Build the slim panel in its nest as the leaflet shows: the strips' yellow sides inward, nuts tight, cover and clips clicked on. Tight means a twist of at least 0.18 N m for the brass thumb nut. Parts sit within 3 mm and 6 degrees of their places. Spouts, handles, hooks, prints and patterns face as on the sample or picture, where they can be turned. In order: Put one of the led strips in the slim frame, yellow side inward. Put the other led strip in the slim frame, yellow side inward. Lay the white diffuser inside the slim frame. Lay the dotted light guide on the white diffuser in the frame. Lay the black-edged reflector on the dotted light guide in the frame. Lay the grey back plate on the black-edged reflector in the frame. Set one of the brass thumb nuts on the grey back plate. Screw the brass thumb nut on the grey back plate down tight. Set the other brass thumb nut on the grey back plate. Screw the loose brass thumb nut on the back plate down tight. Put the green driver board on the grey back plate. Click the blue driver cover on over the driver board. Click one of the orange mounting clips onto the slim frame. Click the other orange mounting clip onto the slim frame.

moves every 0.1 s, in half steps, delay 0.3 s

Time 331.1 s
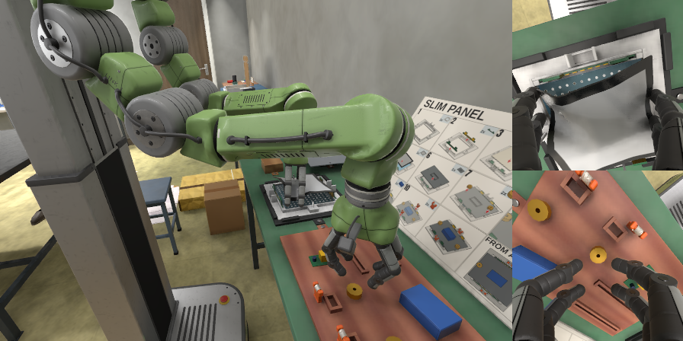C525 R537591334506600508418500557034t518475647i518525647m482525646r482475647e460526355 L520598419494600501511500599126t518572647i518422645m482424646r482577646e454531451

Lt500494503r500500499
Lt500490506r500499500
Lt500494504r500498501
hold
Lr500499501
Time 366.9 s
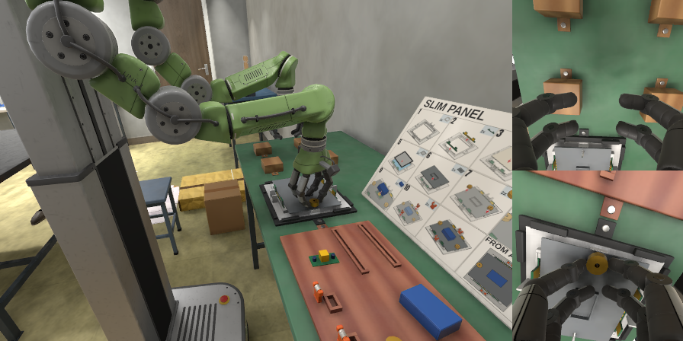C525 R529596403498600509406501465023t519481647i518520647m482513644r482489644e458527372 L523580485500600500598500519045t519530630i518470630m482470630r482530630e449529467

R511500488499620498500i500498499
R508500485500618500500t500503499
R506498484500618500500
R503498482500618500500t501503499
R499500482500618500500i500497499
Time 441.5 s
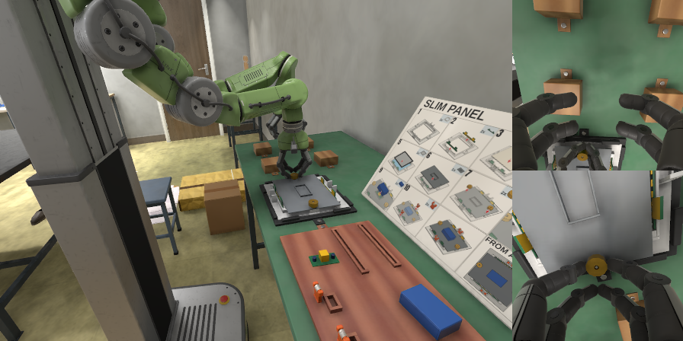C525 R523597445502599510400501507023t516480647i518519646m482507646r482493646e464524388 L523580485500600500598500519045t519530630i518470630m482470630r482530630e449530467

R498494499t501494500i500507500m500515501r500484501
R498478499t501498500i500503500
R498462494500502500500t501503500i500499500m500505500
R500458479500510500500
R502464458500520500500r500499500
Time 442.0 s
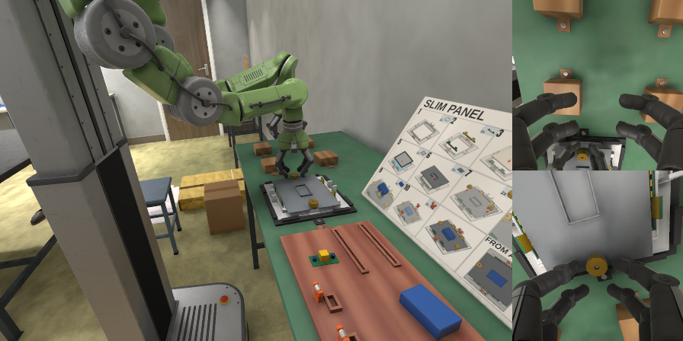C525 R523596445502599510400501507039t517472646i518527646m482521646r482479646e464524388 L523580485500600500598500519045t519530630i518470630m482470630r482530630e449530467

R503478424500534500500m500501500
R505490396500544500500
R507498381500550500500
R507500379500552500500
R507500379500552500500
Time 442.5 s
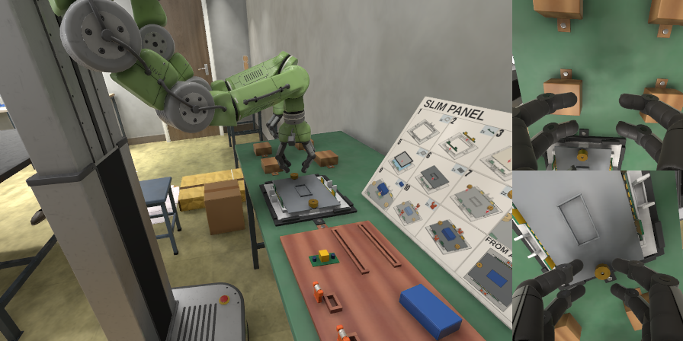C525 R524588433504599510403501526034t518475646i518526646m482525646r482476646e460526383 L523580485500600500598500519045t519530630i518470630m482470630r482530630e449530467

R507500379500552500500
R509500381500552500500
R509500381498552501500
R507500381498552501500
R507500381500552500500
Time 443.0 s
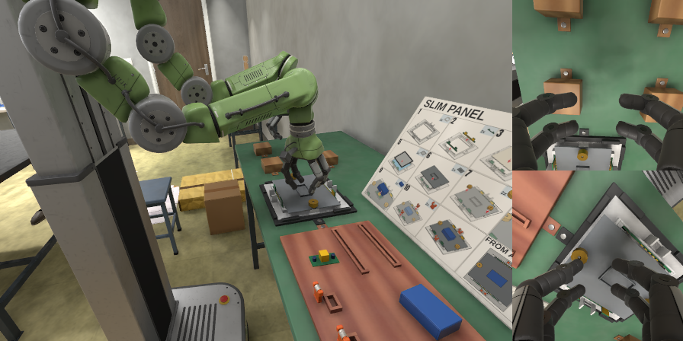C525 R526587405508599509423500563034t518475646i518526646m482525647r482475646e450530370 L523580485500600500598500519045t519530630i518470630m482470630r482530630e449530467

R507500379500552500500
R507500381498550501500
R508500391498546499500
R506504407498542499500
R503514439498528499500
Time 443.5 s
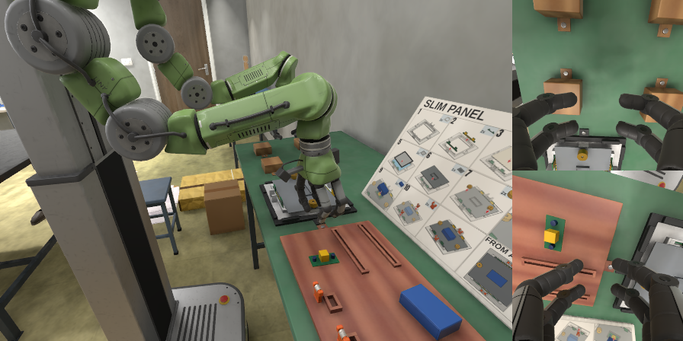C525 R529587370511599505464499593034t518475646i518525646m482525647r482475646e445531364 L523580485500600500598500519045t519530630i518470630m482470630r482530630e449530467

R502522470498514501500
R500518492498506501500
hold
hold
hold
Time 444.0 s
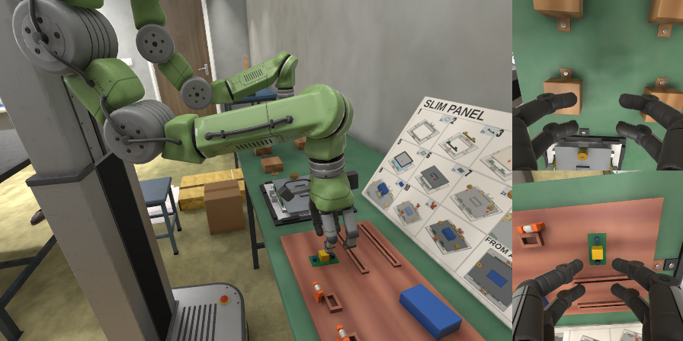C525 R530591353511599502490500599034t518475646i518525646m482525647r482475646e447531362 L523580485500600500598500519045t519530630i518470630m482470630r482530630e449530467

hold
hold
R498498501
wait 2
R497516503502498499500
R497532503502496499500
R498538501
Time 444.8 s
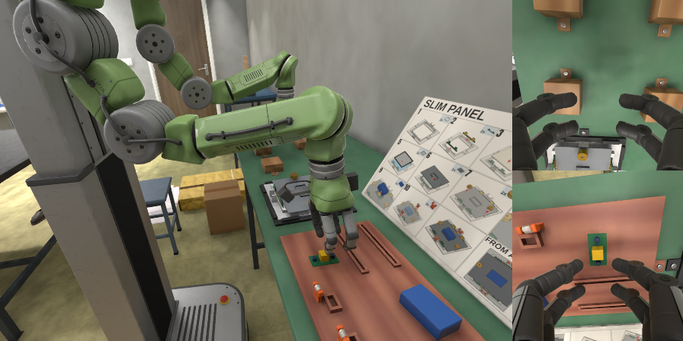C525 R531591353512599501490500600034t518475646i518525646m482525647r482475646e447531362 L523580485500600500598500519045t519530630i518470630m482470630r482530630e449530467

R498532499
R498518501
R498504501
hold
hold
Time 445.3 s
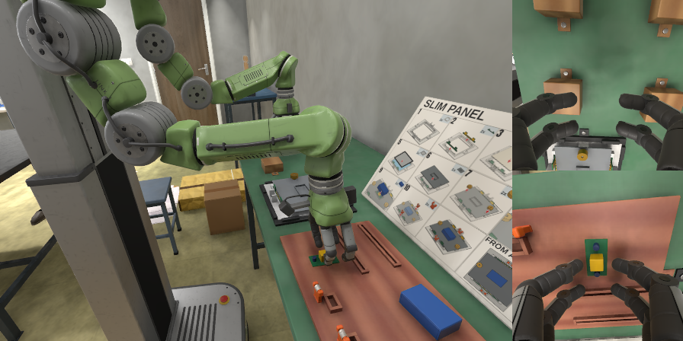C525 R530599354512599502489499599034t518475646i518525646m482525647r482475646e447532362 L523580485500600500598500519045t519530630i518470630m482470630r482530630e449530467

Rt500502500i500498500m500497500r500502500
Rt500508500i500493500m500492500r500508500
Rt500511500i500489500m500488500r500511500
Rt500507500i500489500m500493500r500510500
Rt500505499i500493498m500492498r500507498
Rt500512495i500484493m500483493r500517493
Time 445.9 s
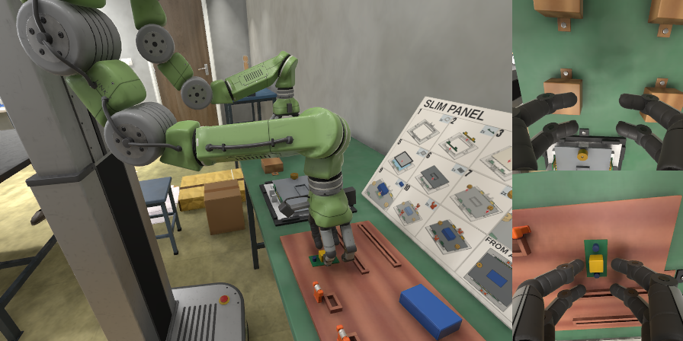C525 R530599354512599502489500599029t518478646i518523646m482522647r482478646e446532362 L523580485500600500598500519045t519530630i518470630m482470630r482530630e449530467

Rt500519491i500475488m500474487r500524487
Rt500520490i500474487m500477487r500522488
Rt500519491i500474487m500481490r500519490
hold
hold
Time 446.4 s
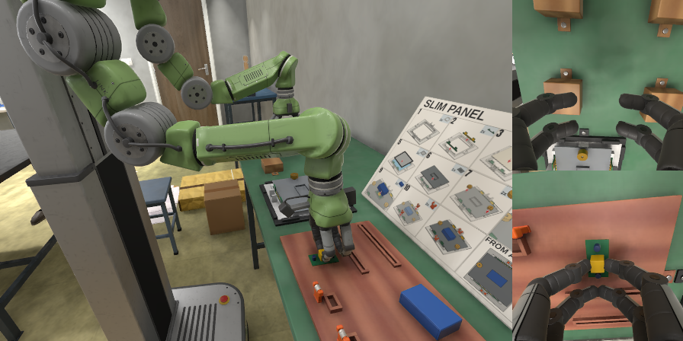C525 R530599354512599502489500599011t518487646i518514645m482506643r482494643e446532362 L523580485500600500598500519045t519530630i518470630m482470630r482530630e449530467

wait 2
R498496501
R498480501
R498464501500498500500
R498454507500490500500i500475488m500482490r500517491
R497456518500478500500
R496466549500460500500
R493480583500444500500
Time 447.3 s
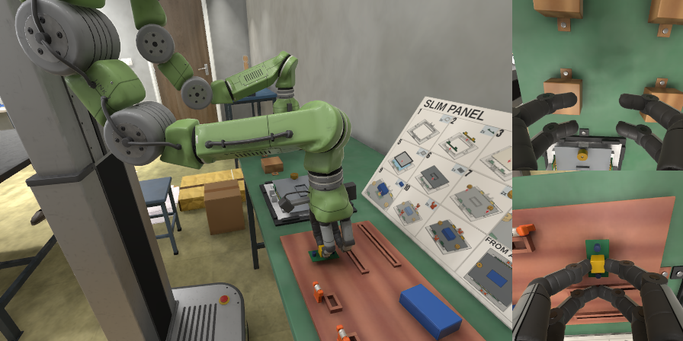C525 R530596354512599502488500599011t518487646i518514645m482505643r482495643e446532362 L523580485500600500598500519045t519530630i518470630m482470630r482530630e449530467

R491490607500432500500
R492494617500424500500
R492496621500422500500
R490496624502422501500
R490496624502422501500t500517492m500483491
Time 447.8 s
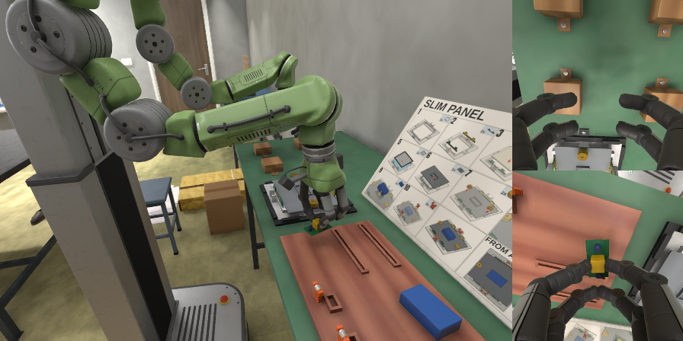C525 R529588370511599506450500587011t518487645i518514645m482505643r482495643e446530364 L523580485500600500598500519045t519530630i518470630m482470630r482530630e449530467

R492496623502420499500
R493496619502422499500
R491498613502428499500
R493506590502440501500
R495516562502456501500
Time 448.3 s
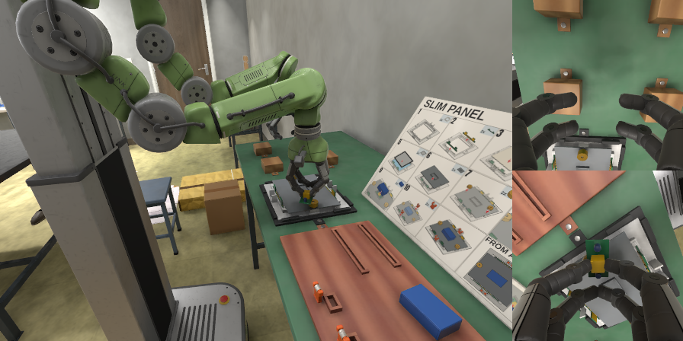C525 R527587403504599511405500532011t518487646i518514645m482505643r482495643e452529370 L523580485500600500598500519045t519530630i518470630m482470630r482530630e449530467

R497524532502474499500
R497526511
R498518499
R499504498
hold
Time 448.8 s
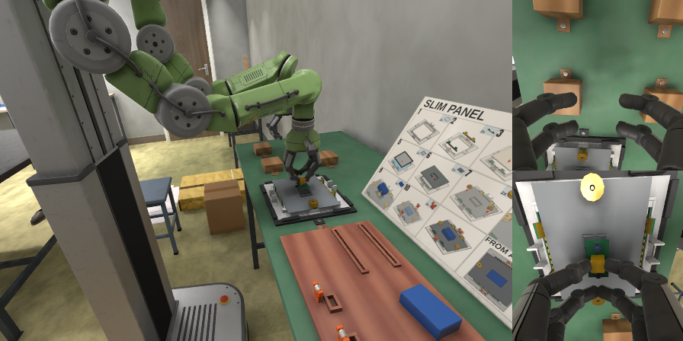C525 R526590424498599511401499484011t518487646i518514645m482505643r482495643e460526378 L523580485500600500598500519045t519530630i518470630m482470630r482530630e449530467

hold
R501500498501500498500
R503502497501502498500
R501508498
R499512498
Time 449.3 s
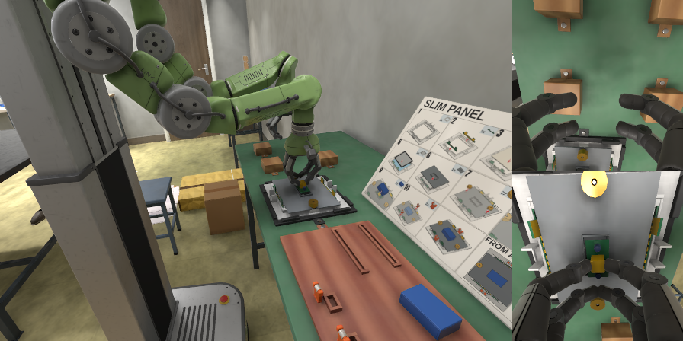C525 R526592424498599512401500484011t518487646i518514645m482505643r482495643e460527378 L523580485500600500598500519045t519530630i518470630m482470630r482530630e449530467

R498512499
R498508499
hold
hold
hold
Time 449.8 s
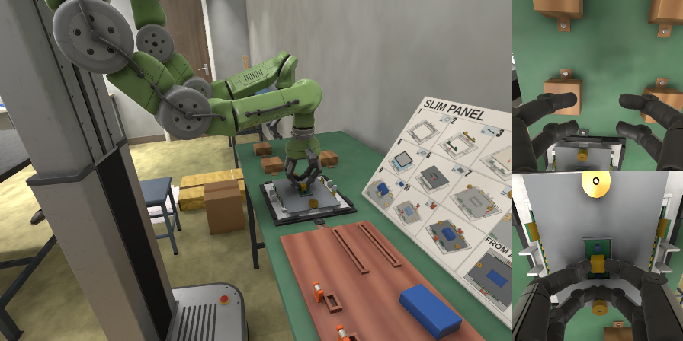C525 R526595424499599512401501485011t518487646i518514645m482505643r482495643e460527378 L523580485500600500598500519045t519530630i518470630m482470630r482530630e449530467

Rt500509496i500487495m500491496r500509496
Rt500499500i500499500m500499500r500501500
Ri500501500m500501500r500499500
Rt500499500i500501500m500501500r500499500
Rt500499499i500502499m500502499r500498499
R500496500t500498500i500502500m500502500r500498500
R499480498t500491500i500509500m500513501r500488501
R500462494t500486501i500515501m500520503r500481503
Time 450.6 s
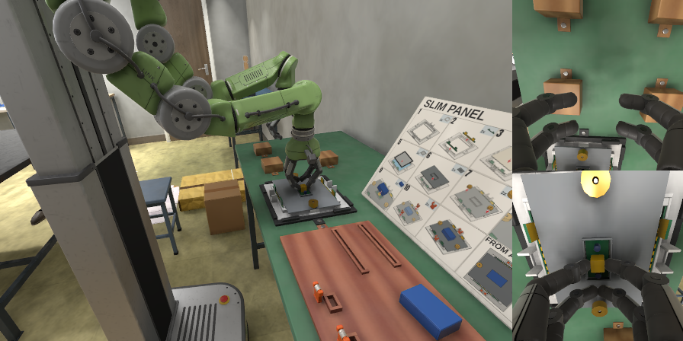C525 R526595424499599512401501485015t518485646i518516646m482507644r482493644e460527378 L523580485500600500598500519045t519530630i518470630m482470630r482530630e449530467

R507458467500498500500t500484501i500517501m500522503r500478503
R518464434498496499500i500511501m500516502r500483502
R527480407496496499500i500505500
R534492394496494501500m500504500
R536500387496494501500m500502500
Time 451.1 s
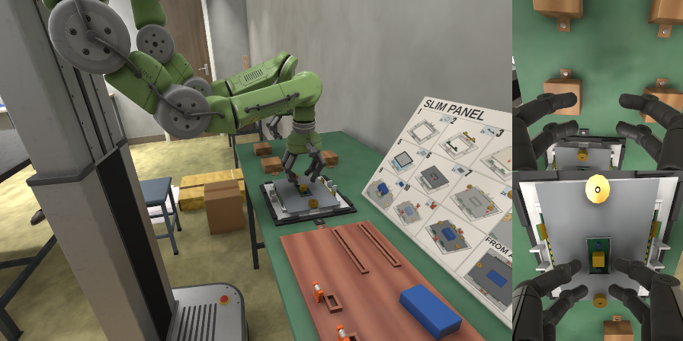C525 R527589421499599513401501484042t518471647i518529646m482525646r482476646e460527377 L523580485500600500598500519045t519530630i518470630m482470630r482530630e449530467

R536500387496494499500
R534500386493494498500
R534500386
R534500388496496499500
R534500388496494499500
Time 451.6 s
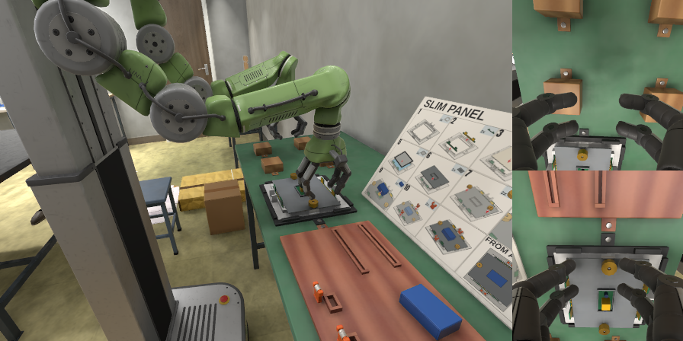C525 R535587397499599510402501480052t518466647i518534646m482534647r482466646e462526370 L523580485500600500598500519045t519530630i518470630m482470630r482530630e449530467

R534500388493494498500
R536500387493494498500
R535500390
R535498390496496499500
R534498388493494498500
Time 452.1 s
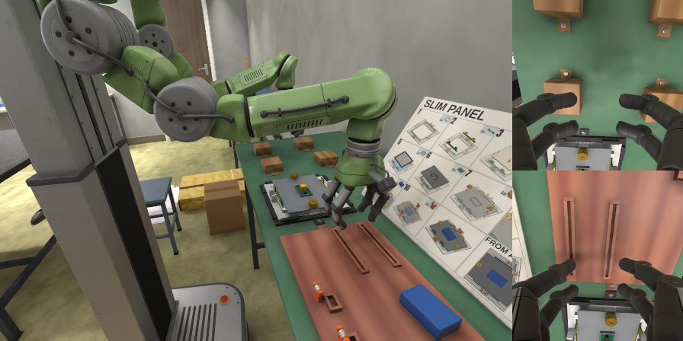C525 R546587364499600506403501475052t518466647i518534646m482534647r482466646e469523362 L523580485500600500598500519045t519530630i518470630m482470630r482530630e449530467

R533500391493494498500
R531500397495496497500
R528502409495496497500
R518512439
R508522471498498499500
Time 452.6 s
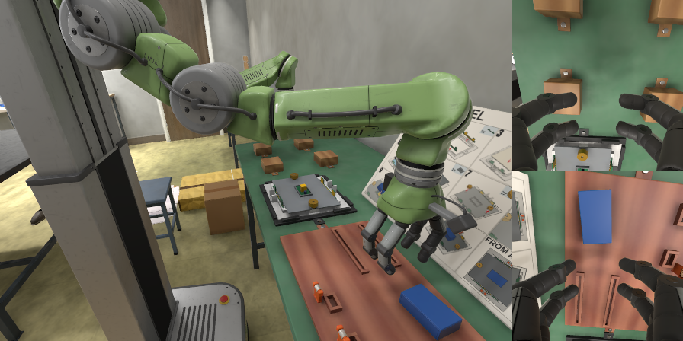C525 R555588334499600502405500470052t518466647i518534646m482534647r482466646e481517352 L523580485500600500598500519045t519530630i518470630m482470630r482530630e449530467

R502518491
R498504501
hold
hold
hold
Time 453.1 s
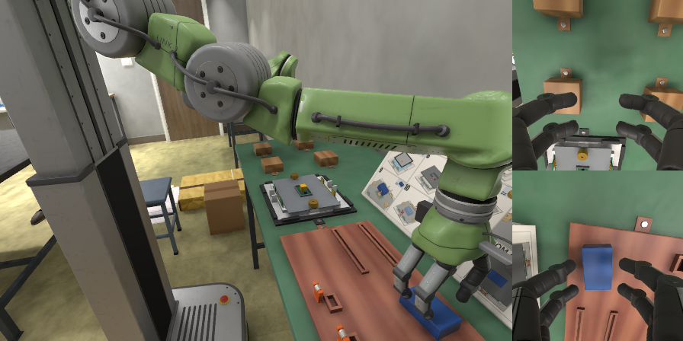C525 R560592319500600501405500468052t518466647i518534646m482534647r482466646e489511344 L523580485500600500598500519045t519530630i518470630m482470630r482530630e449530467

hold
R498514501
R498530501
R499534502
R498528501498500501500
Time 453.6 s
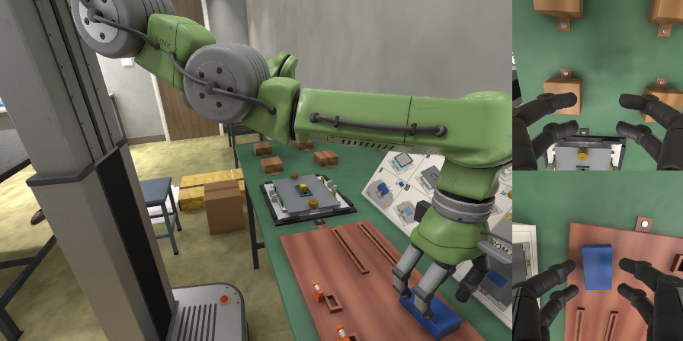C525 R560592320501600500405501468052t518466647i518534646m482534647r482466646e488512345 L523580485500600500598500519045t519530630i518470630m482470630r482530630e449530467

R496516501
R496504501
hold
hold
R498498501
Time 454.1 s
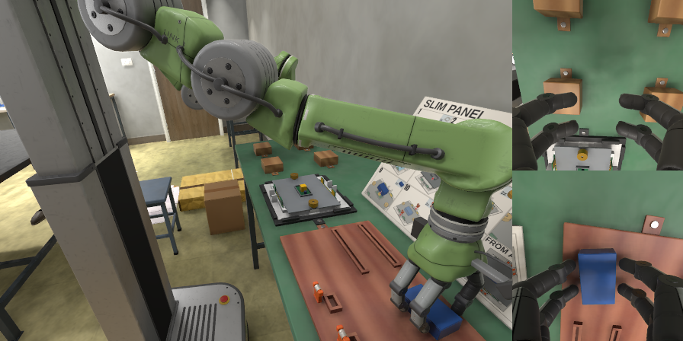C525 R560599320500600500405500468052t518466647i518534646m482534647r482466646e491511344 L523580485500600500598500519045t519530630i518470630m482470630r482530630e449530467

Rt500503500i500497500m500497500r500503500
Rt500505500i500495500m500495500r500505500
Rt500505500m500495500
Rt500506500i500495500m500495500r500505500
Rt500506500i500495500m500495500r500505500
Rt500501500i500495500m500498500r500505500
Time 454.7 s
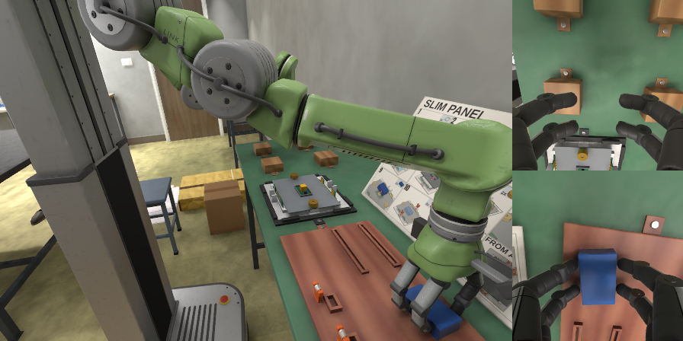C525 R560599320500600500405500468046t518469647i518531646m482531647r482469647e491511344 L523580485500600500598500519045t519530630i518470630m482470630r482530630e449530467

Rt500507498i500490498m500489497r500510498
Rt500521492i500471489m500470488r500528489
R498496501t500533485i500456478m500455477r500543478
R498480501t500535483i500453474m500453474r500547474
R495462506r500546475
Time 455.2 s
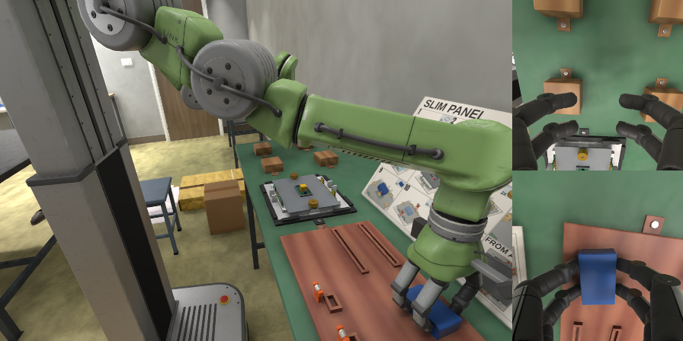C525 R560599320500600500405500468040t518472647i518528647m482528647r482472647e491511344 L523580485500600500598500519045t519530630i518470630m482470630r482530630e449530467

R490448524r500545475
R481444549500502500500
R471460579500504500500t500533484
R464482604500506500500
R461494616501506502500
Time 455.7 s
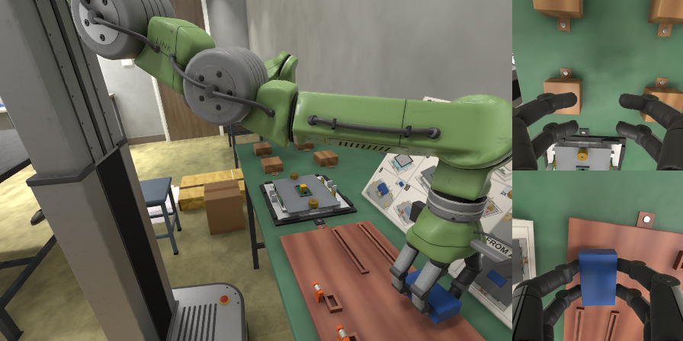C525 R559593321500600500405500468036t518475646i518527646m482527646r482474646e487513346 L523580485500600500598500519045t519530630i518470630m482470630r482530630e449530467

R461496616502506501500
R460496614502506501500
R460496614
R463494615500504500500
R461496616500506500500
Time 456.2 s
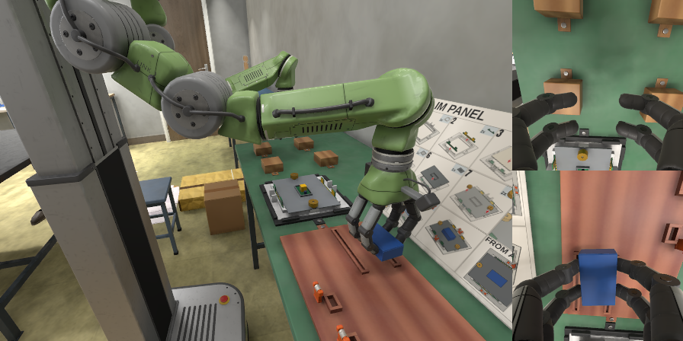C525 R550587350500600500404500473036t518475646i518527646m482527646r482474646e474521358 L523580485500600500598500519045t519530630i518470630m482470630r482530630e449530467

R460496614502506501500
R460496612502506501500
R462494611502506501500
R462496611502506499500
R462494613502504499500
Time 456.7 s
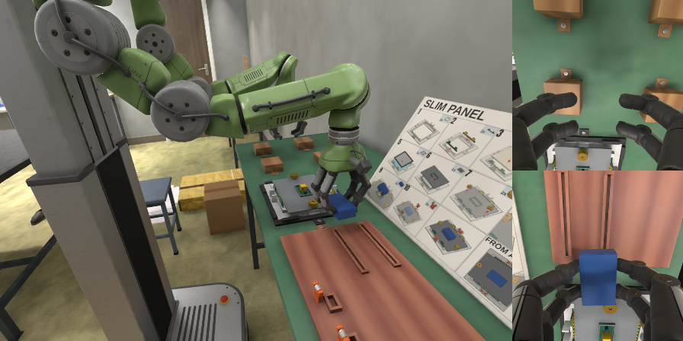C525 R540586381500600499403500477036t518475646i518527646m482527646r482474646e464524368 L523580485500600500598500519045t519530630i518470630m482470630r482530630e449530467

R462496611502504501500
R466498599502504501500
R472504581502504499500
R482516551
R492524521
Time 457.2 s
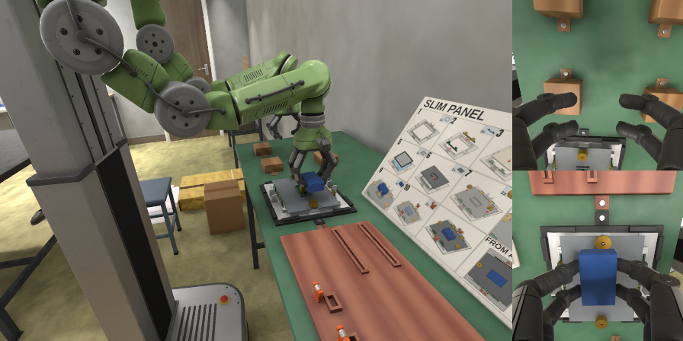C525 R531585407500600499402500482036t518475646i518527646m482527646r482474646e461525375 L523580485500600500598500519045t519530630i518470630m482470630r482530630e449530467

R497518503
hold
hold
hold
R499498498500502500500
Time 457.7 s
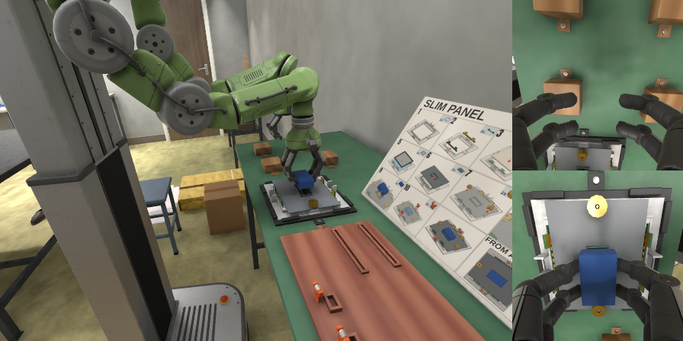C525 R527589420500600500401500483036t518475646i518527646m482527646r482474646e461526379 L523580485500600500598500519045t519530630i518470630m482470630r482530630e449530467

hold
R499500498
R499500498501498502500
R499504496
R499510496
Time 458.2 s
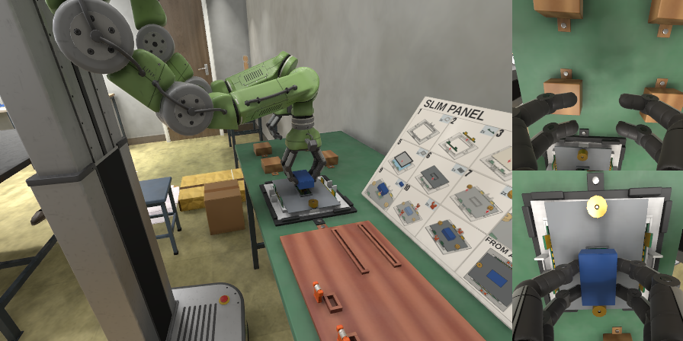C525 R527589420500600500401500484036t518475646i518527646m482527646r482474646e461526379 L523580485500600500598500519045t519530630i518470630m482470630r482530630e449530467

R498516499
R498516501
R498514499
R499514498
R499514498
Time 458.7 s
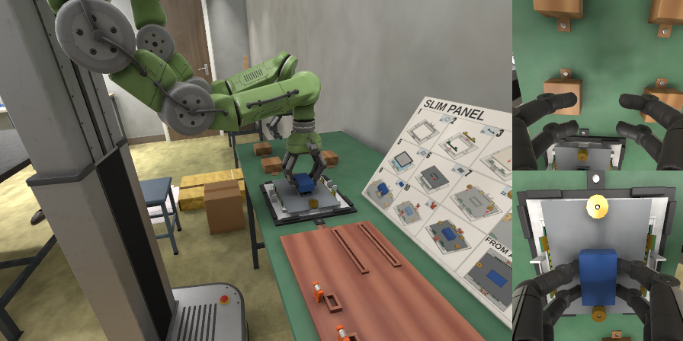C525 R527592419499600500401499483036t518475646i518527646m482527646r482474646e461526379 L523580485500600500598500519045t519530630i518470630m482470630r482530630e449530467

R498510499
R498504499
hold
hold
R499504498
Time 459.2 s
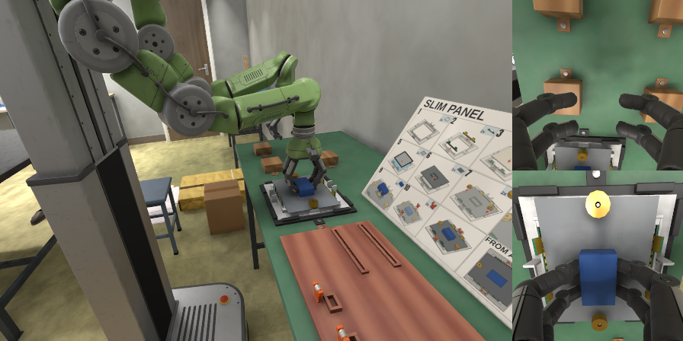C525 R527595419499600500401499483036t518475646i518527646m482527646r482474646e462526380 L523580485500600500598500519045t519530630i518470630m482470630r482530630e449530467

R499510498
R498514499
R498518499
R498522499
R498526499
hold
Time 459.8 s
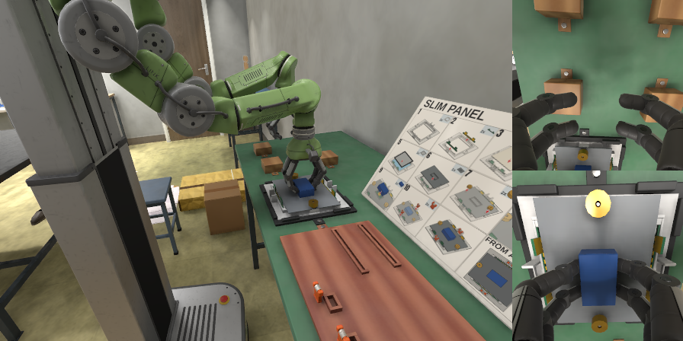C525 R527596419499600500401500483036t518475646i518527646m482527646r482475646e462526380 L523580485500600500598500519045t519530630i518470630m482470630r482530630e449530467

R498524499
R498516499
R497508497
R498508499
R498508499
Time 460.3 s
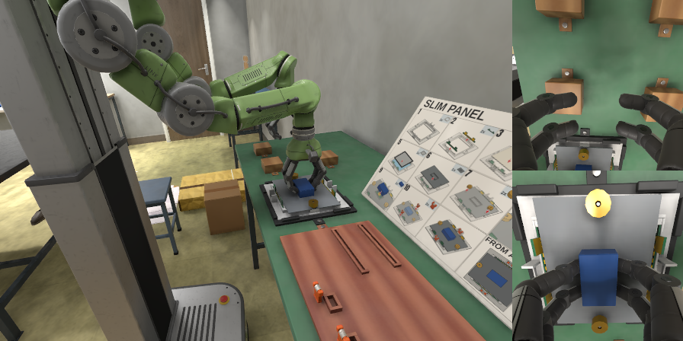C525 R527596419500600500401500483036t518476645i518528645m482527646r482475645e462526380 L522580485500600500598500519045t519530630i518470630m482470630r482530630e449530467

hold
hold
R498502499
R498496499
hold
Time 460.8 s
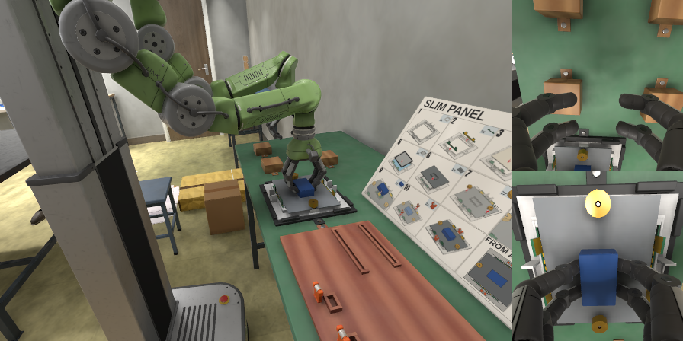C525 R527596419499600500401499483036t518475645i518528646m482527646r482475645e462526380 L523580485500600500598500519045t519530630i518470630m482470630r482530630e449530467

R498496499
hold
hold
R499498498t500526490i500463484m500463484r500536484
R499500498t500509498i500486497m500486497r500513497
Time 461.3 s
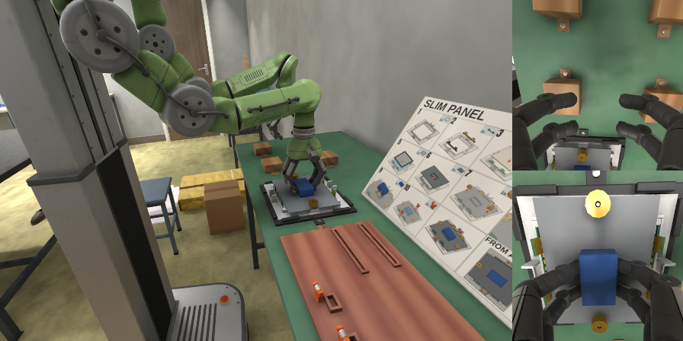C525 R527596419499600500401499483036t518475645i518527646m482527646r482475645e461526380 L523580485500600500598500519045t519530630i518470630m482470630r482530630e449530467

Rt500499500i500500501m500500501r500500501
Rt500499500i500501500m500501500r500499500
Rt500499499i500501499m500501499r500499499
R498500499t500499499i500501499m500501499r500499499
R498486499t500496500i500504500m500504500r500495500
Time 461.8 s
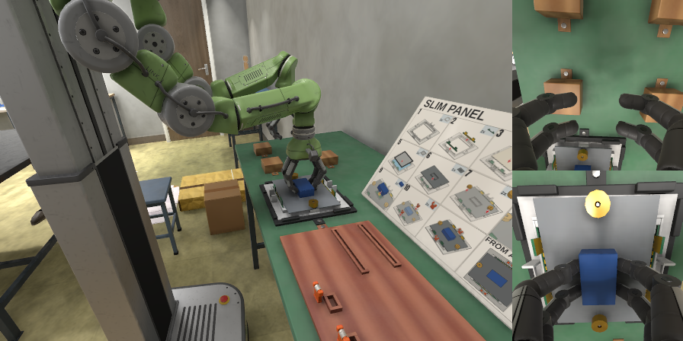C525 R527596419499600500401499483040t518473646i518529647m482529647r482473647e462526380 L523580485500600500598500519045t519530630i518470630m482470630r482530630e449530467

R498472499t500494500i500504500m500504500r500494500
R498466499t500495501i500503501r500495501
R498470499
R500482500
R498494501498500501500
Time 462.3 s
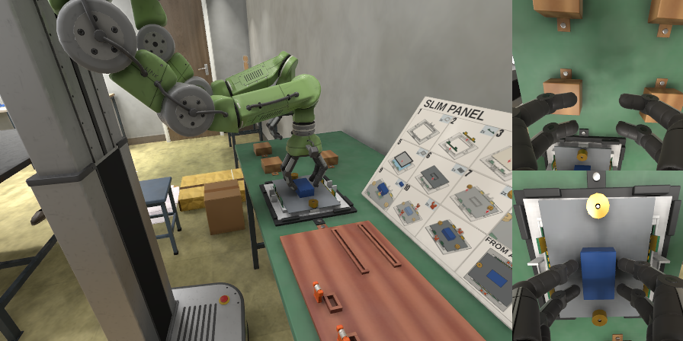C525 R527593419499600500401499483048t518469646i518533646m482532646r482469646e461526379 L523580485500600500598500519045t519530630i518470630m482470630r482530630e449530467

R498500499
hold
hold
hold
R499486488502500499500t500505500i500494500m500495500r500506500
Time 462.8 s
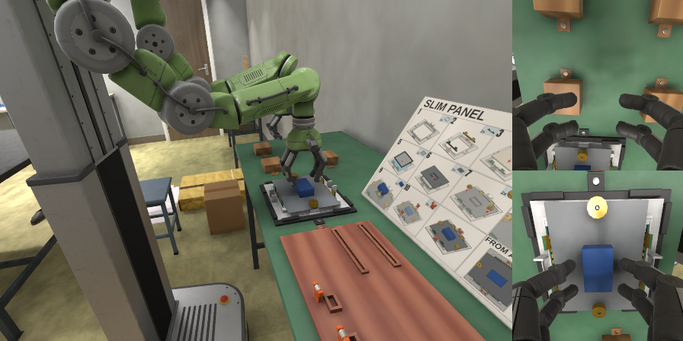C525 R527589419499600499401499483052t518466646i518534647m482534646r482466647e461525380 L523580485500600500598500519045t519530630i518470630m482470630r482530630e449530467

R498476471504500501500t500511500i500488500m500489500r500511500
R496482437506500500500t500512500i500488500m500489500r500512500
R494494406509498502500t500511500i500488500m500489500r500512500
R492498386511498503500t500505500i500494500m500496500r500506500
R491498378511498503500t500504500i500496499m500496500r500505499
R492500373511500503500i500496499m500497500r500504499
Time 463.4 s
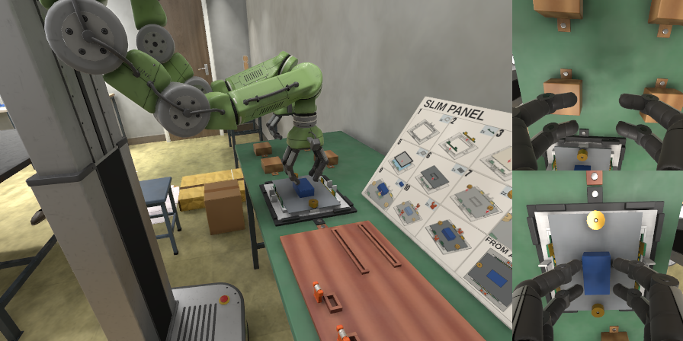C525 R527586415499600502401499483037t518473646i518527647m482528646r482473647e459526376 L523580485500600500598500519045t519530630i518470630m482470630r482530630e449530467

R493500375511500501500t500508497i500487495m500488496r500513495
R493500377511498501500t501500500i500499500m500500501r500501500
R493498377511498503500t500499501i500503501m500501501r500497501e502488477 Le502502499
R493500375511500503500
R493500375511500503500
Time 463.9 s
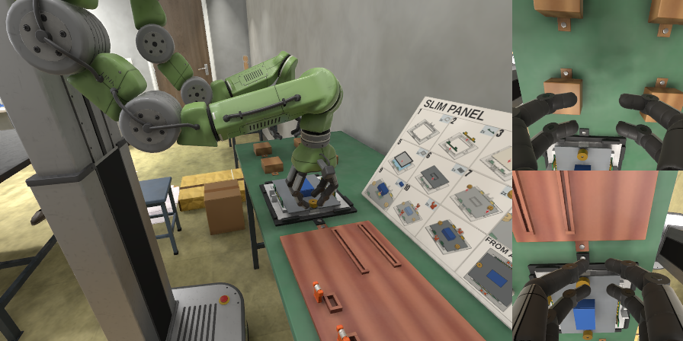C525 R525586385497599513402499483018t518483646i518517646m482519646r482483646e450528365 L523580485500600500598500519045t519530630i518470630m482470630r482530630e449530467

R493498375511498503500
R493498375509498502500
R495498374509498502500
R493498377511498503500
R493498383511498503500
